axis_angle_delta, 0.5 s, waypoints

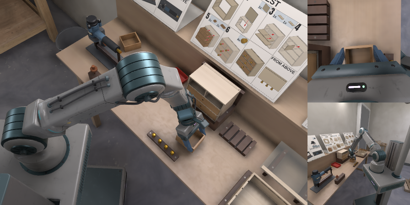R 178 -537 43, -31 -39 -87, -77 63 0, 79. Base. Camera -240 -341 1030, 51 -2 -86, 4 -100 4

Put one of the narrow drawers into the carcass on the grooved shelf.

position: 1.9 3.0 7.4; rotation: 0.00 0.00 -1.00 31.7; gripper: 7.0
base: 0.0 0.0 0.0
